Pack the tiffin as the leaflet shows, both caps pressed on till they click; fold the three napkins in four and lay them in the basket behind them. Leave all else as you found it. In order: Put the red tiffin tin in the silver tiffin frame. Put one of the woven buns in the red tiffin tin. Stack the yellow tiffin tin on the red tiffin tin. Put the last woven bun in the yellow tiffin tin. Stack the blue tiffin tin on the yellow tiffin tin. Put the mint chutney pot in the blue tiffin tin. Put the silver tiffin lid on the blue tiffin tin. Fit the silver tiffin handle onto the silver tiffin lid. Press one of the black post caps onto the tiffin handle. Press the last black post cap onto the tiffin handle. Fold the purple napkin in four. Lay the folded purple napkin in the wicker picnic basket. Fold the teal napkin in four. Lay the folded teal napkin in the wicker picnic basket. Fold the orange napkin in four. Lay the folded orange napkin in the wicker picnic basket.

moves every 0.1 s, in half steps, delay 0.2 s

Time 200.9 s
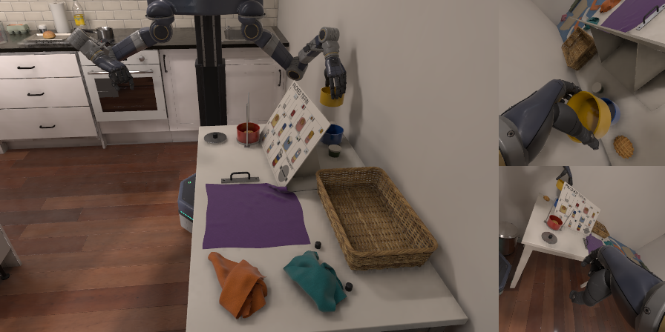C534 R374627585520598494592479466038t515510624i515584626m506544574r490540566l479539559e331620660 L589636599509600499491502600096t514514622i521400625m504399625r488402622l472406608e562637678

hold
hold
hold
B499500500
B490499501
B474498504
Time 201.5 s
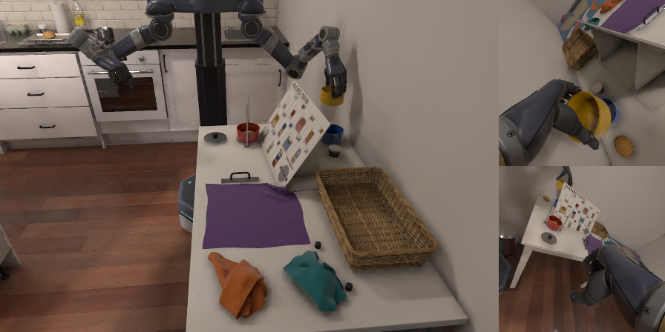C534 R374626584520598494592479466038t515510624i515584626m506544574r490540566l479539559e332618660 L589636599509600499491502600096t514514622i521400625m504399625r488402622l472406608e561635679

Lt499477505r500504501 B459498506
L496490519498500499500 B451497507
R498494515 B448497507
B452497506
B463498505
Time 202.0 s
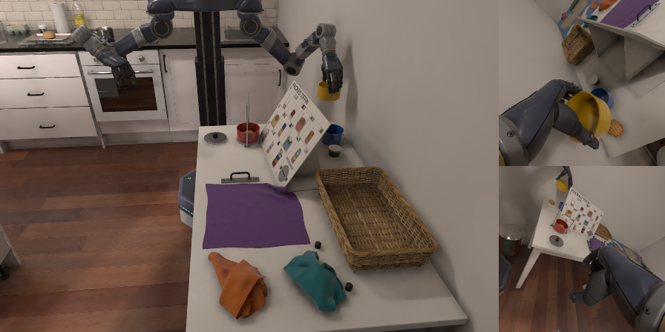C534 R373626599520598494592479468038t515510624i515584626m506544574r490540566l479539559e330618674 L588635617509600499490502599096t514514622i521400625m504399625r487402622l472406608e559635696

L501504487 B479499503
B494498503
B502495507
B503489516
B503483525
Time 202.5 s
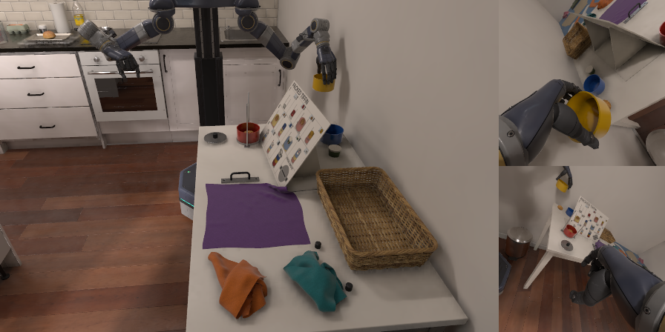C534 R372625615520598494593479469038t515510624i515584626m506544574r490540566l479539559e327618688 L587635637509600499488502599096t514514623i521400625m504399625r487402622l472406608e556635714

B503477533
B504472541
B505466549
B507462557
B508458563
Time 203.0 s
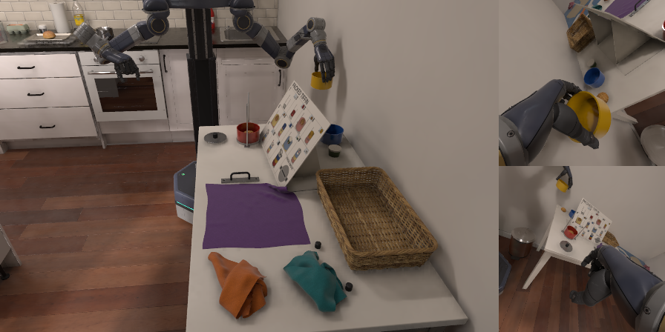C534 R374626604520598496596479479038t515510624i515584626m506544574r490540566l479539559e322618673 L586635648509600500478502598096t514514623i521400625m504399625r487402622l472406608e547635722

B509454568
B509451572
B510449576
B510447578
B511446580
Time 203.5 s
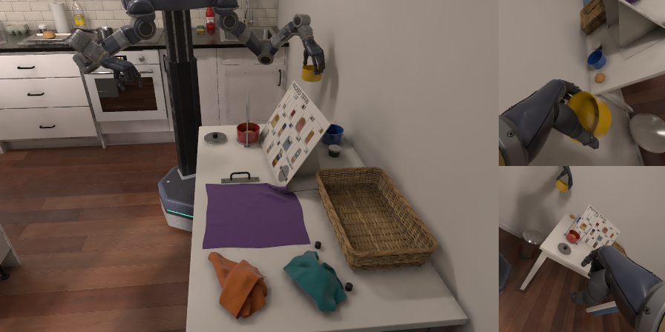C534 R383626582521598501598479503038t515510624i515584626m506544574r490540566l479539559e315618636 L577636676509600502455502589096t514513623i521400625m504399625r487402622l472406608e521635738

B511445581
B511446581
B511447579
B511448577
B510450574
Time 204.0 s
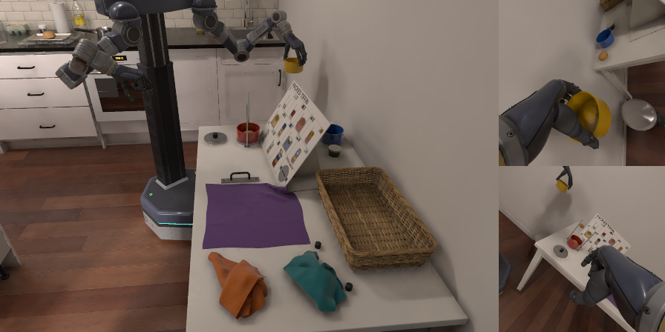C534 R400626558519598508592479532038t515510624i515584626m506544574r490540566l479539559e320618589 L557635706508600505430502572096t514513623i521400625m504399625r487402622l472406608e485635749

B508454569
B507457564
B507461558
B507465552
B505470544
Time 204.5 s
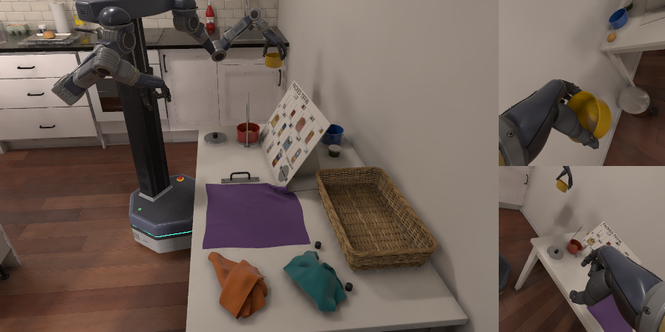C534 R422626542516598513580479556038t515510624i515584626m506544574r490540566l479539559e336618550 L532635727506600507413502550096t514513623i521400625m504399625r487402622l472406608e452635749

B504476536
B503482527
Lt500479505m500513501r501503500 B502487519
B500493510
hold
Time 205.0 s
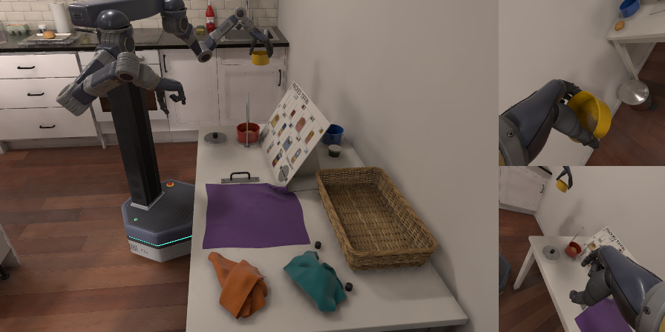C534 R436626535514598515570479568038t515510624i515584626m506544574r490540566l479539559e350618530 L516635735505600508407502536096t514513623i521400625m504399625r487402622l472406608e433635745

hold
hold
hold
hold
hold
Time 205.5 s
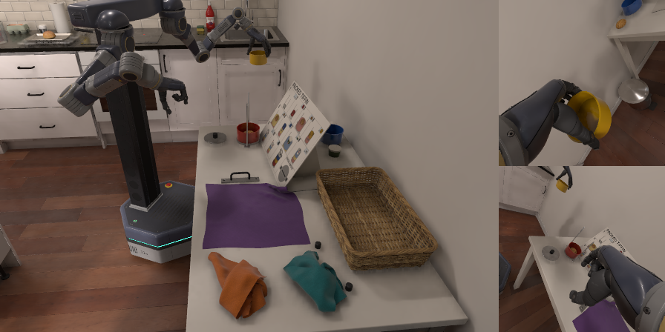C534 R437626535514598515569479569038t515510624i515584626m506544574r490540566l479539559e351618528 L514635737505600508406502534096t515515622i521401626m504399625r488402622l472406608e431635745

hold
Lt498478505i500508501r501504500
hold
hold
L495500493
L489500485500498500500
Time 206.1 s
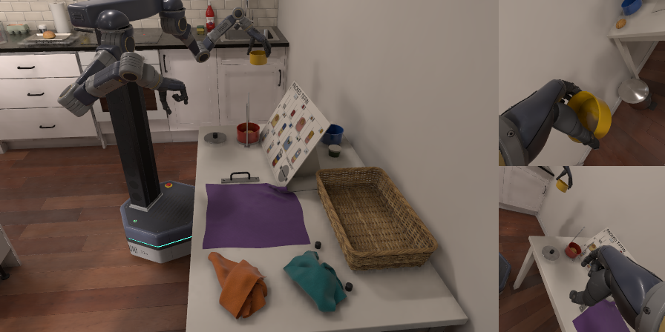C534 R437626535514598515569479569038t515510624i515584626m506544574r490540566l479539559e351618528 L514635737505600508406502534096t515514622i521401625m504399625r488403622l472406608e431635745

L481502470500496500500
L472504457500494500500
L467506445500494500500
L464506438500494500500
L464508436500494500500
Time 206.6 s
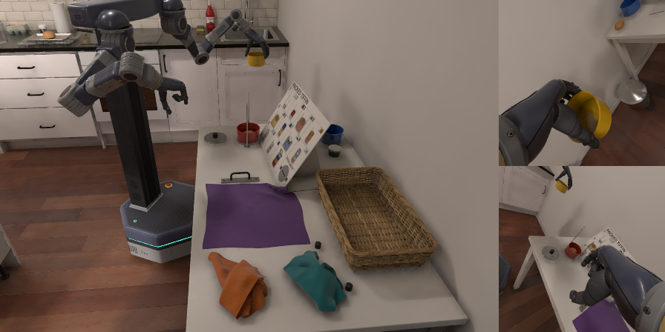C534 R437626535514598515569479569038t515510624i515584626m506544574r490540566l479539559e351618528 L511636731504600508405502532096t515514622i521401625m504399625r488402622l472406608e429638742

L462508436500494500500e488522479
L462508436500494500500
L462508438500492500500
L464508436500492500500
L464508436500494502500
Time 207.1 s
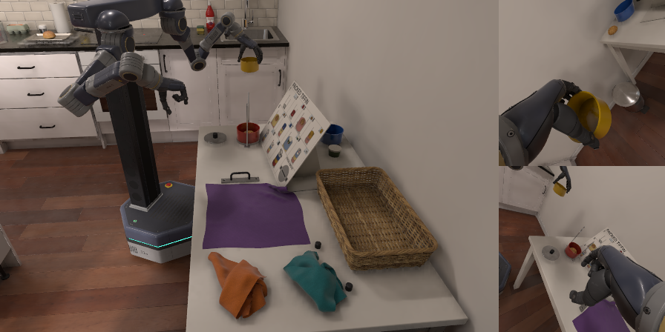C534 R437626535514598515569479569038t515510624i515584626m506544574r490540566l479539559e351618528 L501639713504600509403502526096t515514622i521401625m504399625r488402622l472406608e426645735

L462508436498494502500
L462508438498492500500e500514476
L462508438500492500500e504510478
L464508438500494500500e510508477
L464510436500494500500t497479505r500505501e514508475
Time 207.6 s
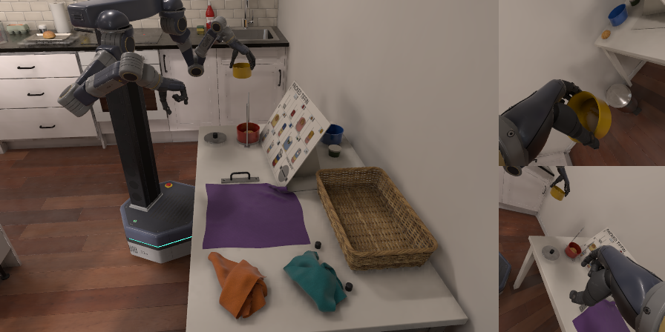C534 R437626535514598515569479569038t515510624i515584626m506544574r490540566l479539559e351618528 L491641696504600508402502518096t515514622i521401625m504399625r488402622l472406608e425650727

L464510436500494502500
L462508438500494502500
L464506440500494500500e532498483
L469506445498496500500r501503500e560464528
L474506453498496500500e598416572
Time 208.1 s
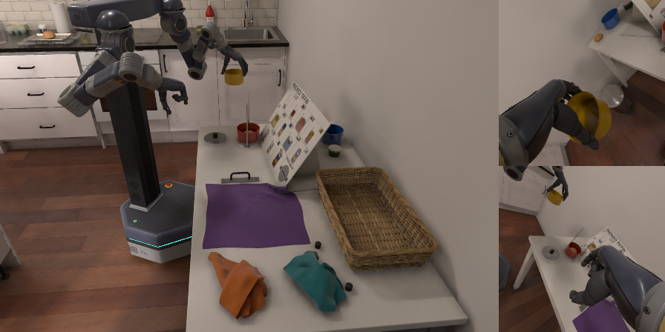C534 R437626535514598515569479569038t515510624i515584626m506544574r490540566l479539559e351618528 L481644678503600509401502512096t514515622i521401625m504400625r487403622l472406608e429653720

L476506461500494502500e622382572
L470508455500494502500e640356532
L465510444500494502500e647348480
L468508437500492502500e629364430
L472506433498492500500t500479505r500505501e596392399
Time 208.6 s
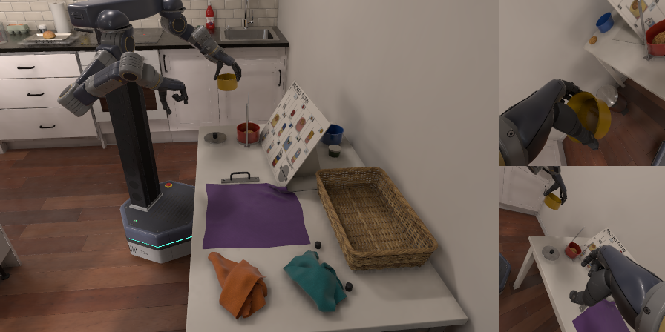C534 R437626535514598515569479569038t515510624i515584626m506544574r490540566l479539559e351618528 L473646664503600509400502507096t514515622i521401625m504399625r488402622l472406608e456629731

L479508430498494500500e564430396
L485508430e539464403
L493508431e525470410
L499508430e520460418
L503508430e515448423
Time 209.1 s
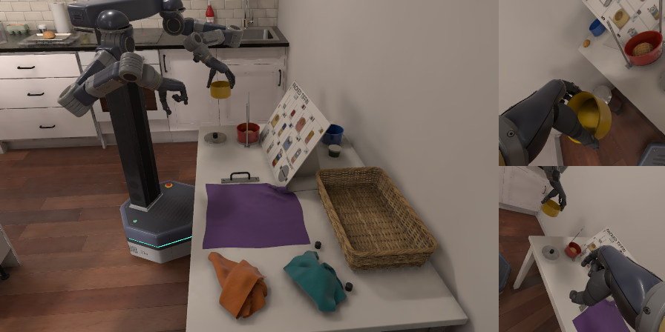C534 R437626535514598515569479569038t515510624i515584626m506544574r490540566l479539559e351618528 L467649645502600509400502502096t515514622i521401625m504400626r487403622l472406608e480604707

L503508430e507446422
L501508430t498479505r501503500e501448424
L501508430e495452425
L503508430e491458429
L503508430e486480434
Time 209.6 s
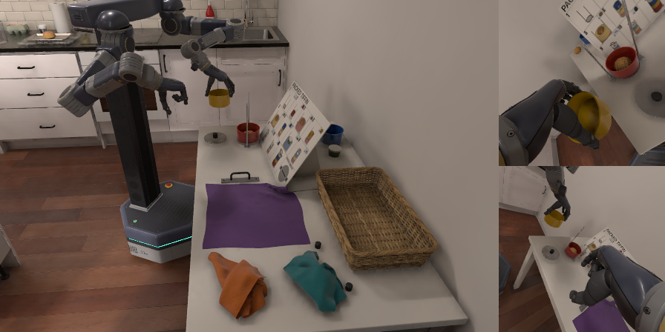C534 R437626535514598515569479569038t515510624i515584626m506544574r490540566l479539559e351618528 L467652625502600509400502502096t515514622i521401625m504400626r487403622l472406608e484591684

L503508430e484502440
L501508430e481508442
L501508430
L503508432
L512508437
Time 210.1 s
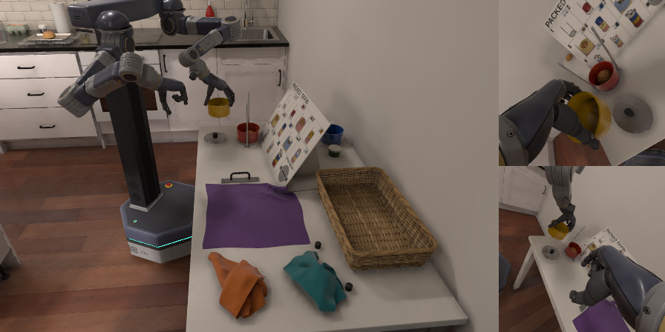C534 R437626535514598515569479569038t515510624i515584626m506544574r490540566l479539559e351618528 L468655605502600509400502502096t515515622i521401625m504400626r488403622l472406608e480587666

L526506442
L539506466e492498483
L547504488
L540500502
L526498504
